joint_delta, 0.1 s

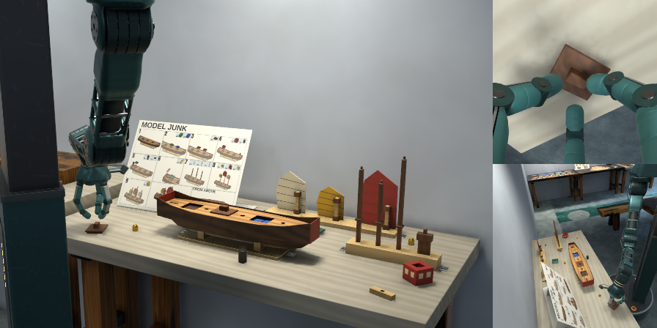R joints -91 30 60 -22 -56 -144, 106 525 795, 0 0 -100, -47 -88 0, 27, tips 0 -22 153, 19 11 153, -19 11 153. Torso joints 706. Base. Camera -227 -1280 1377, 40 89 -24, 91 -41 0

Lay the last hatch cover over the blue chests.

R503506443492551513501t500500500i500500500m500500500 B500500500
